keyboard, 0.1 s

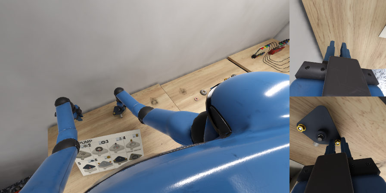R -184 855 481, 0 100 0, 37 0 93, 20. L -502 793 351, 0 100 0, 19 0 -98, 20. Base. Head -28 55. Camera 910, 0 82 57, 100 0 0

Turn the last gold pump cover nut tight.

R> q13
